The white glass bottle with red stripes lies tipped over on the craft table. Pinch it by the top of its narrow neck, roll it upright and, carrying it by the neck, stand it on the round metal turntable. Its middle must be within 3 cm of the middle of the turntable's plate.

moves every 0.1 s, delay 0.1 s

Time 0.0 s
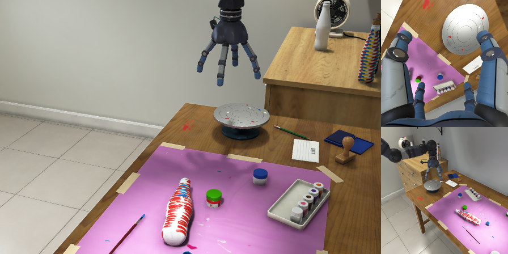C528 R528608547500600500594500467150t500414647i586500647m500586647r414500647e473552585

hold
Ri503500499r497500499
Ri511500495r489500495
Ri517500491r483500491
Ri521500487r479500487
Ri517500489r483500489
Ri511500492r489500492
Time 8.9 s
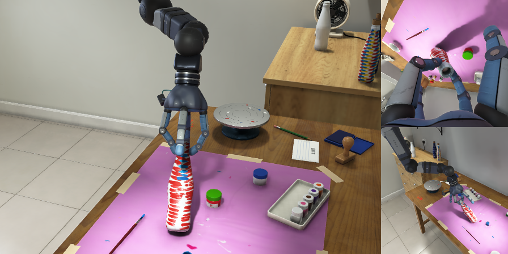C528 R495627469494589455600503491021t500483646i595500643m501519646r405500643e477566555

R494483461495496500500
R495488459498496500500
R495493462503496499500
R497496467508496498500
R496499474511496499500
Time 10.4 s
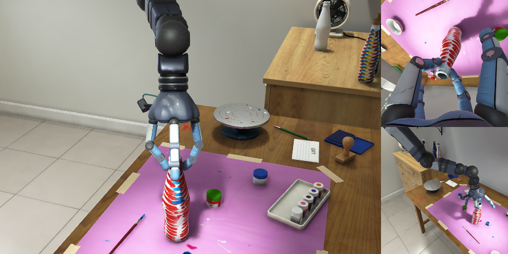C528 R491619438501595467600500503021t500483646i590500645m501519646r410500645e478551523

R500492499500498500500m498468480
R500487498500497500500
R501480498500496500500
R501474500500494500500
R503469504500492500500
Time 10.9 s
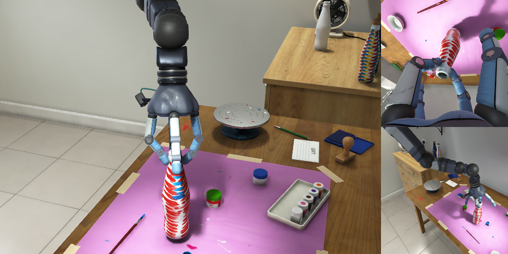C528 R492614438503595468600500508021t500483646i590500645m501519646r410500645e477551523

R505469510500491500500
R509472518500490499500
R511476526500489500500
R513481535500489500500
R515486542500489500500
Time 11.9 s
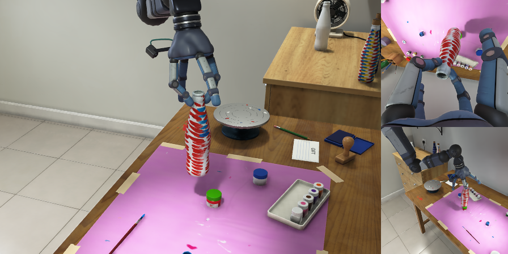C528 R504596469514595470591500542021t500483646i590500645m500519646r410500645e475563545

R510500528500495500500
R510500527500495500500
R510499526500494499500
R510499527501494499500
R510499527501495500500
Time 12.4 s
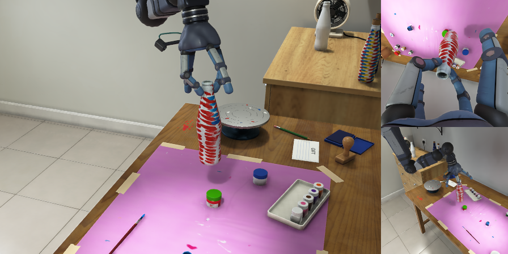C528 R510596484517594472585500552021t500483646i590500645m500519646r410500645e474566556

R510499527500494500500
R510498527500494500500
R510499527500494500500
R510499526500494500500
R510499527500494500500
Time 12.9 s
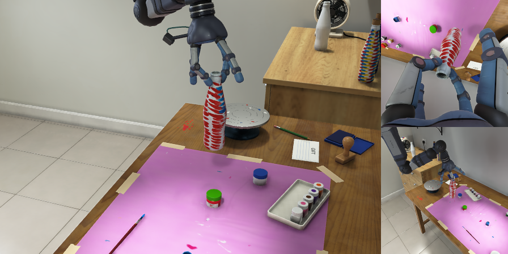C528 R515596499519595474579500561021t500483646i590500645m500519646r410500645e471568564

R510498527500494499500
R510499527501493499500
R510499528501493500500
R514499537500490500500
R518498548500487500500
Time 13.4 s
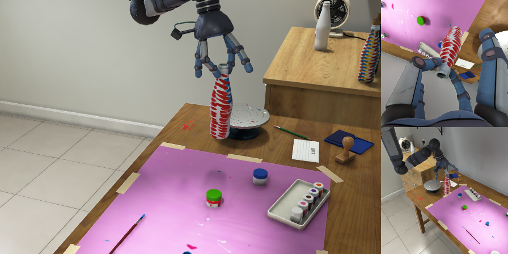C528 R521595513522595477572500570021t500483646i590500645m500519646r410500645e467569571

R519498553501486500500
R520499553501486499500
R519500552500486499500
R518501551500486499500
R516502547501486499500
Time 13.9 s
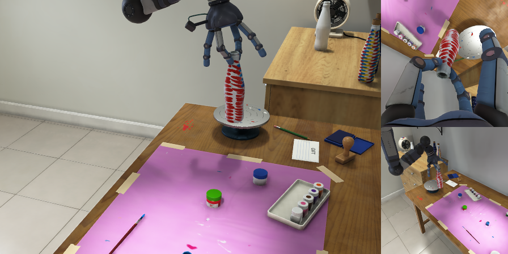C528 R531595541527595482552501585021t500483646i590500645m500519646r410500645e461569576

R513504541501487500500
R510505534501489500500
R508506527501492500500
R505506519501494500500
R504505513501495499500
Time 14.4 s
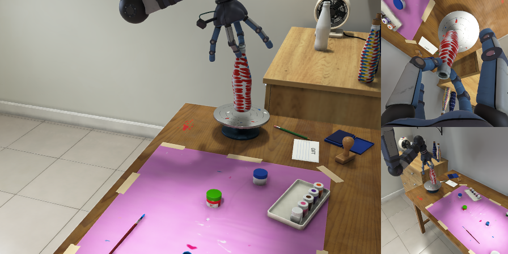C528 R537598561530595488533501594021t500483646i590500645m500519646r410500645e459569575

R502504507
R501503503t500522486m501468480
hold
hold
hold
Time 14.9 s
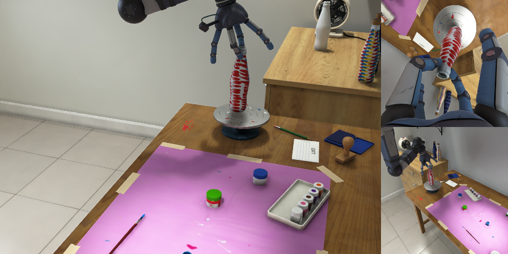C528 R538600565531594491529500596021t500483646i590500645m501519646r410500645e458569575

R501500499m497468480
R502502499
R503503499
R504503499500499500500
R504503499
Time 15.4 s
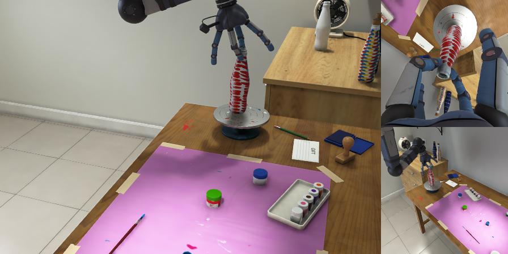C528 R539602565531595491529500596021t500483646i590500645m501520646r410500645e459569575

R504503499
R503503499
R501503499
R499502500
hold
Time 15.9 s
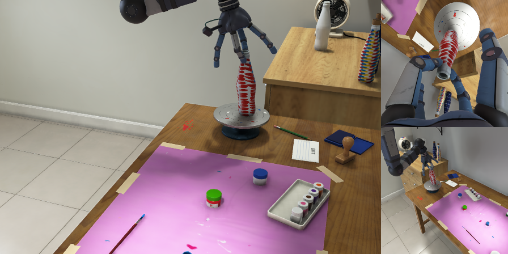C528 R541603564532594491528500596020t500483646i590500645m499520646r410500645e460569575

hold
hold
R503501499t500521488m503468480
R506502497500500501500
R507502496500501501500
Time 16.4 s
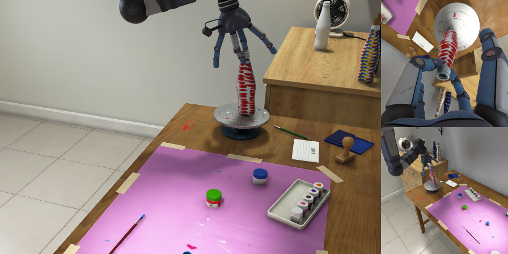C528 R541604564531595491528500596020t500484645i590500645m498520646r410500645e460569575

R506502497500501501500
R506502497
R506502497500501501500
R504502498
hold
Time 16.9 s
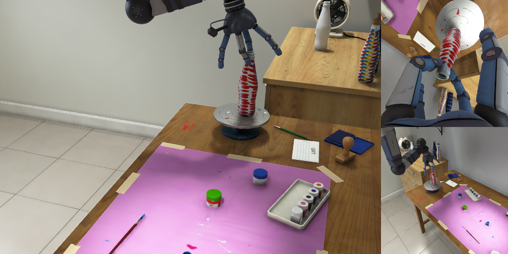C528 R545604562530595491530500596020t500483646i590500645m499519646r410500645e464569574

hold
Rt500516491m502475486
Rt500506497m501491496
Rt500499500m500500501
Rm500501500
hold
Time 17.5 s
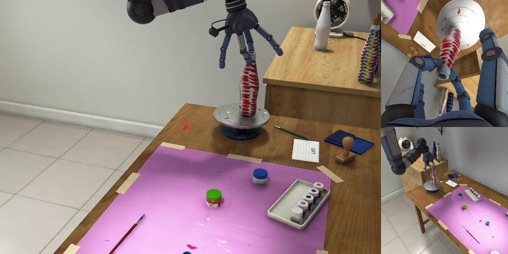C528 R545604562530595490530500595022t500482646i590500645m499520647r410500645e465569574

R500501499t500499500m500500499
Rt500497499m500502499
Rt500492500i508500496m501506500r492500496
R500495500t500488500i514500492m502511500r486500492
R500489500t500488501i514500492m501512500r486500492
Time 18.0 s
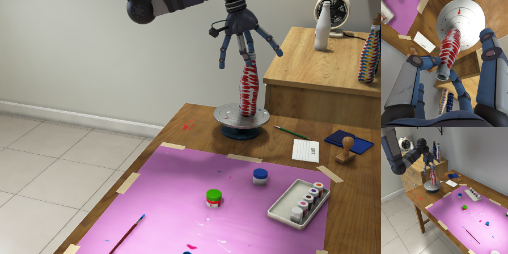C528 R545604562529595490530500595030t500478646i591500645m498524646r409500645e465569574

R500482500t500489501i513500491m501512500r487500491
R500475500500499498500t500489500i512500491m500511500r488500491
R500469500500499493500t500489500i510500492m500511500r490500492
R498467500499499490500t500489500m500511500
R498471500499500490500t500490500m500510500
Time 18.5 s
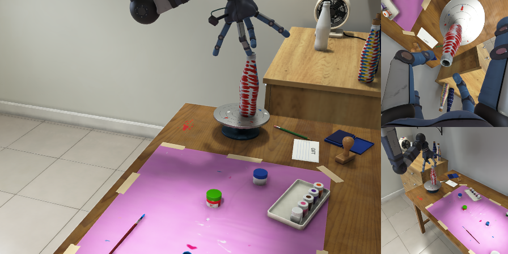C528 R545593562534594491529499596065t500459646i611500632m500541647r389500632e467569574

R500475500500500492500
R500482500500500494500
R500488500499500496500
R499495500
hold
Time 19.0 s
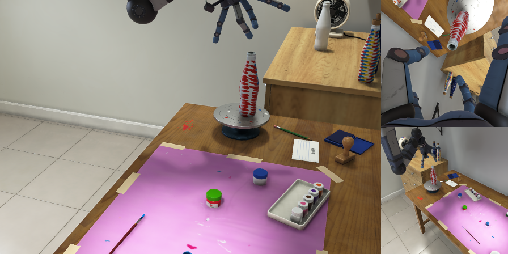C528 R545581562547588490529496596085t500450646i614500630m500550646r386500630e465569574

hold
hold
hold
hold
hold
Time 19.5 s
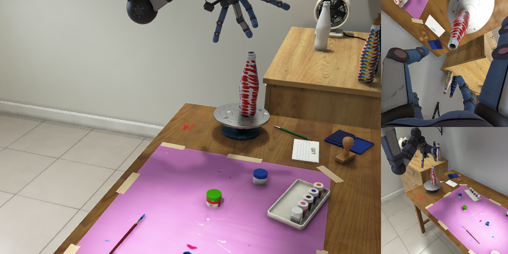C528 R545581562547588489529496596085t500450646i614500630m500550646r386500630e465569574

hold
hold
hold
hold
hold
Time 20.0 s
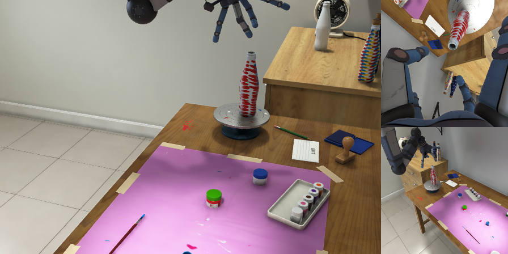C528 R545581562547588489529496596085t500450646i614500630m500550646r386500630e465569574

done
